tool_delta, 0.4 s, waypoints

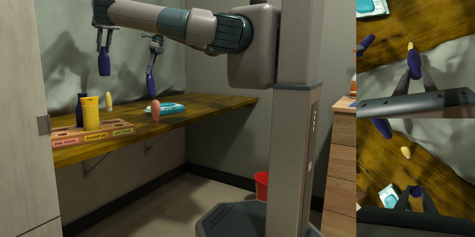R -170 69 1535, -30 95 -11, 10 14 98, 36. L -390 -56 1417, -27 91 32, -76 0 -65, 35. Base. Camera 1025, 0 22 98, 100 1 0

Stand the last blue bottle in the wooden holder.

R481472427468506569491 L500500500500500500490 B500500500
